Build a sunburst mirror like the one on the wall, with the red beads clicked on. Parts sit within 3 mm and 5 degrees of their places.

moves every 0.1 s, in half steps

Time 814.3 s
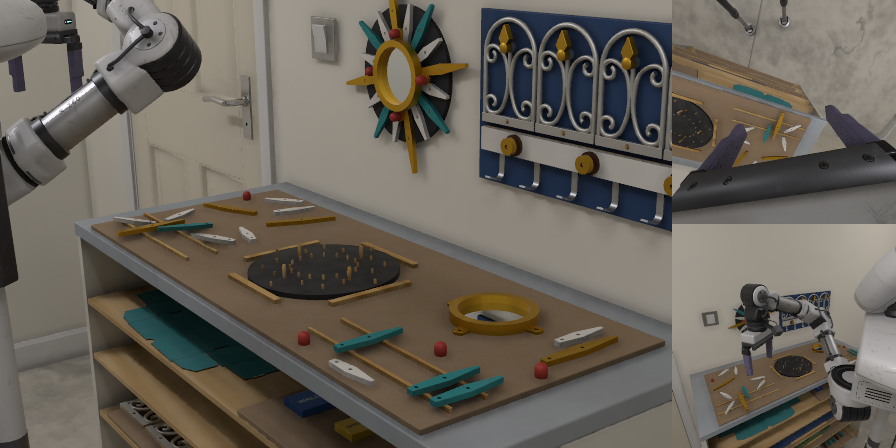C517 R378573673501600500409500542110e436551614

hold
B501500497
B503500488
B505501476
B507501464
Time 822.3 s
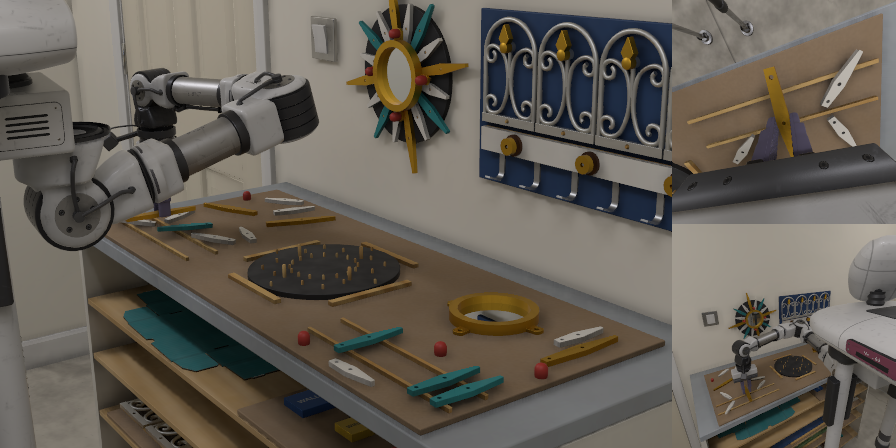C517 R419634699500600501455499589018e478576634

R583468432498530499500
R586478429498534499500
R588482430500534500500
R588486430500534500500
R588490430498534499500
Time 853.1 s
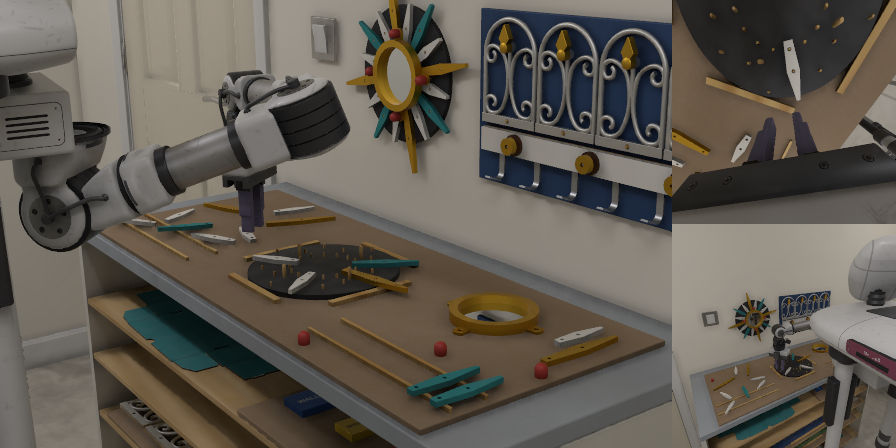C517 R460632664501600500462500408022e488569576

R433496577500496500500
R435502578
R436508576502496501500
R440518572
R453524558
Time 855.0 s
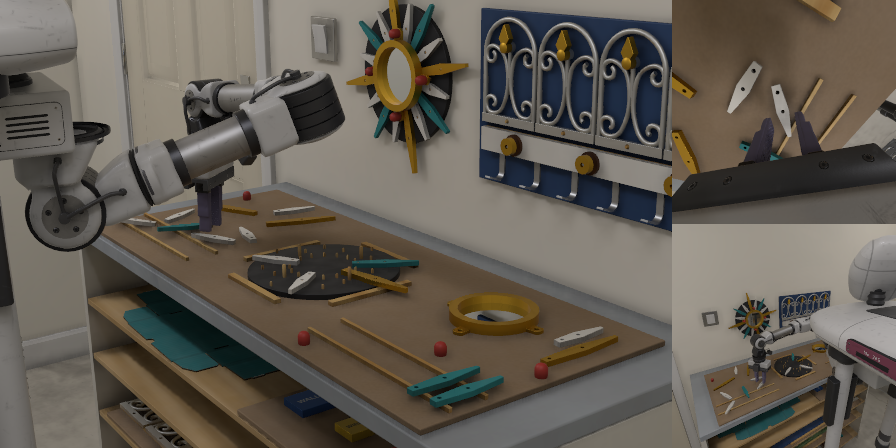C517 R440639687496600502467500406031e488572608

R500526500
R500522500
R500514500
hold
R500500500
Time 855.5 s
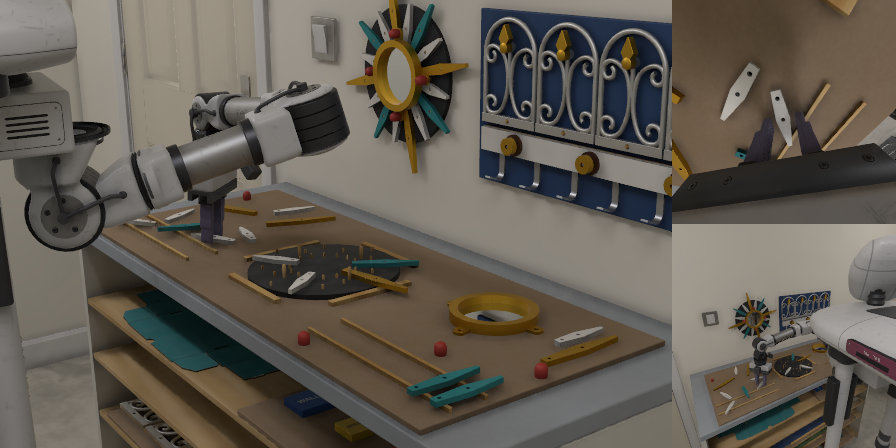C517 R441644687492600504468501405031e489575607

R500500500500500500469
hold
hold
hold
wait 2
R500498500
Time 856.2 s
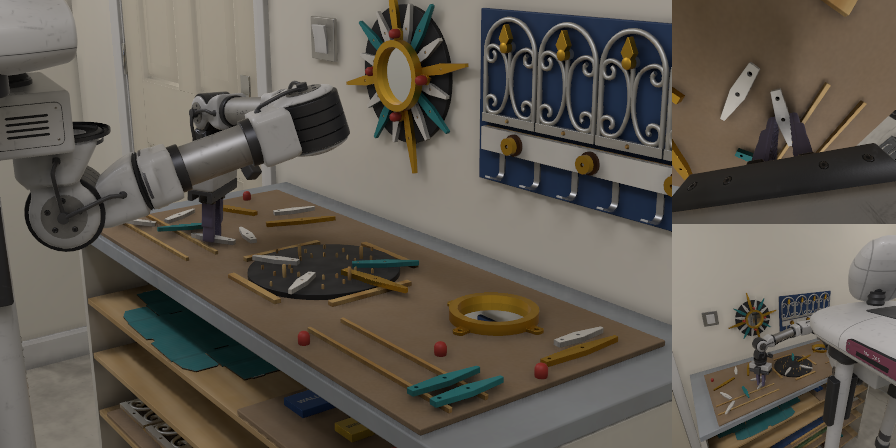C517 R441644687492600504468501405018e489575607

R501484498
R504468491500498500500e500494489
R519452467498488499500
R536448439499476497500
R548456416499468497500
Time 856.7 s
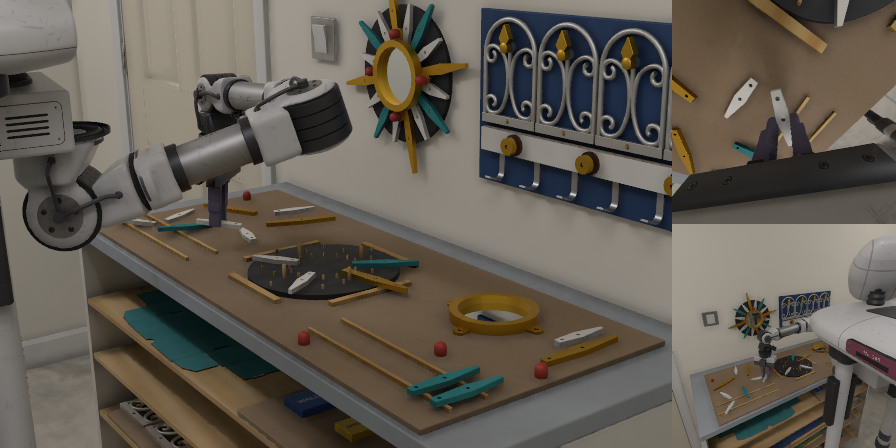C517 R446634678493600503480501402018e490573599

R554470403498464495500
R558482399498462495500e504514388
R559490397498460495500
R559500397500460496500
R558506399500460496500
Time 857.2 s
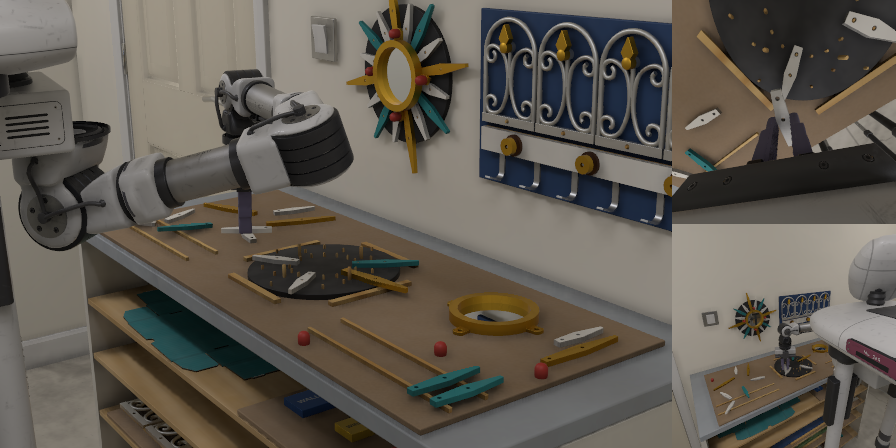C517 R460631651497600501515501401018e490576568

R557514401500462496500
R552520407500464496500
R539526432500474496500e474540421
R522526460499486497500
R509518484
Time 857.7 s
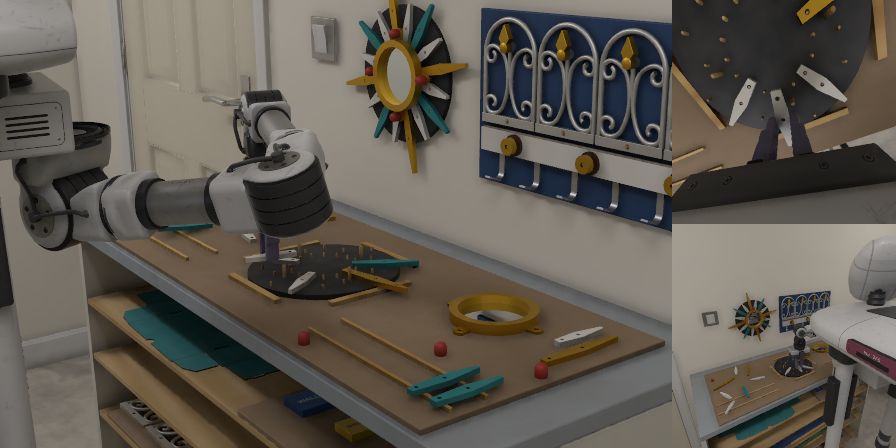C517 R470636633500600500537500407018e483586545

R503506497500498500500
hold
hold
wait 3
R500510500
R500522500
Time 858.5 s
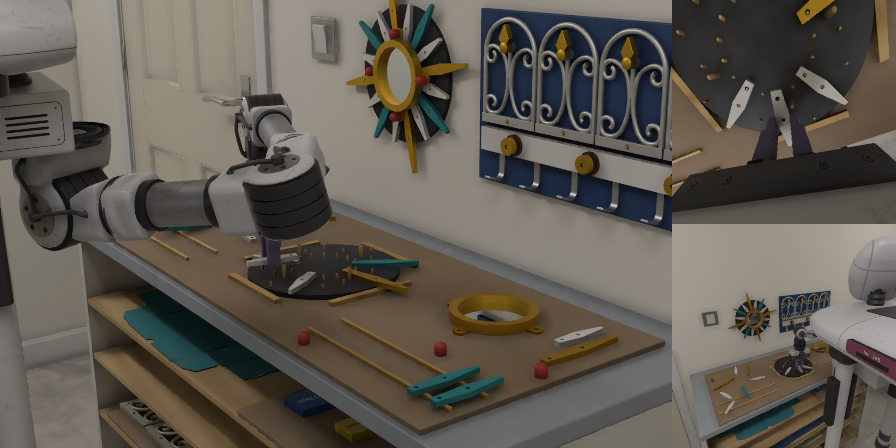C517 R470638633500600500537500407018e483587544

R500526500
R500524500
R500518500
R500514500
R500508500
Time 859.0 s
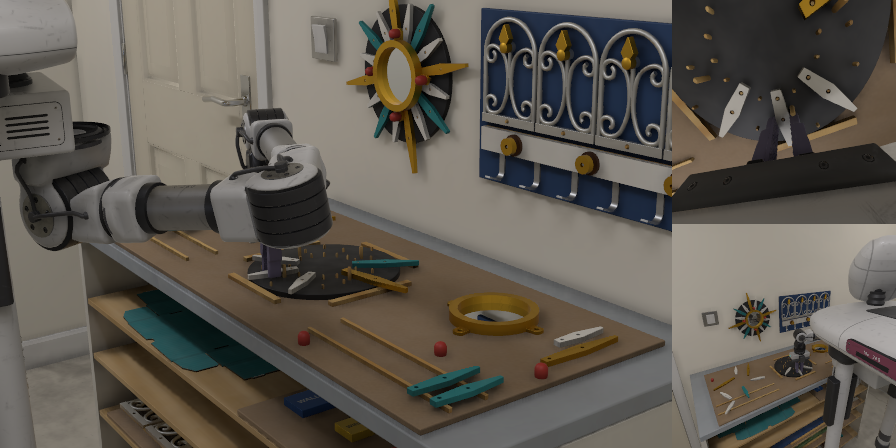C517 R470643633500600500537500407018e483589544

hold
hold
R500504500500500500510
R500504500500500500507
hold
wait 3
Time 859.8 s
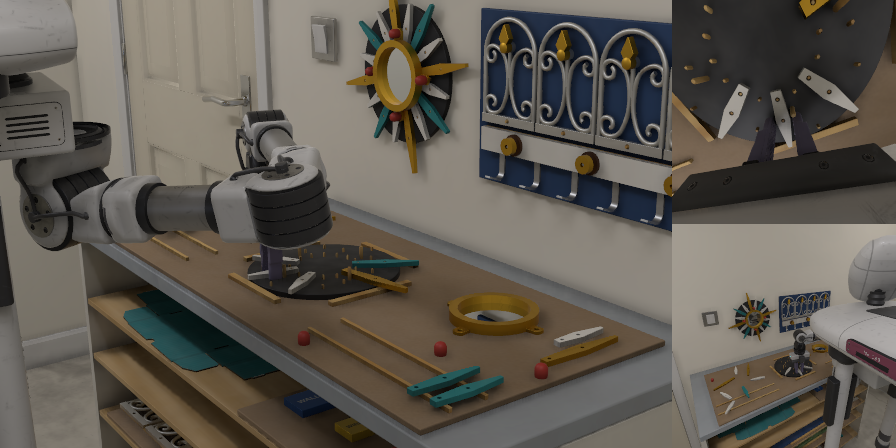C517 R470643633500600500537500407025e483589544

R498490499
R500476500
R494462508
R486452522
R472452542498496499506
